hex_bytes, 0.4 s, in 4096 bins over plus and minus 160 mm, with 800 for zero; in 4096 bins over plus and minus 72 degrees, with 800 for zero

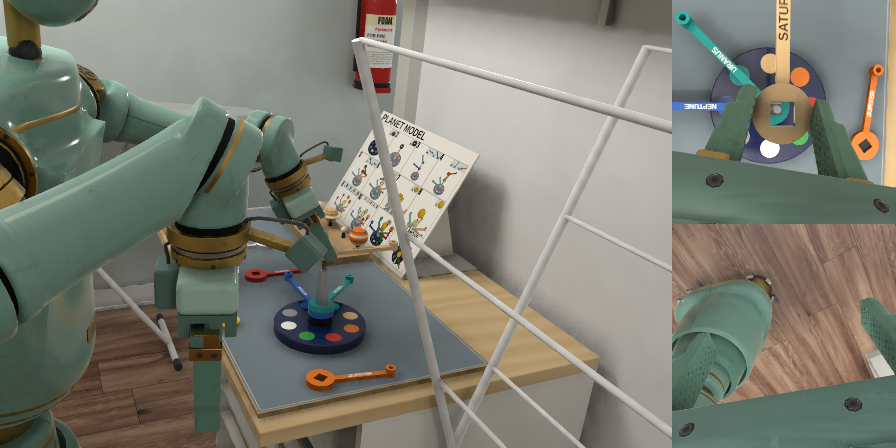R -91 356 516, 0 100 0, 15 0 -99, 110. L 12 432 1007, 48 87 10, 22 -1 -97, 42. Base. Camera 601, 2 36 93, 100 -7 0

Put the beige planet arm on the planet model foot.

8008008008008008000006D37DCA4680380B7F5B5A800800800
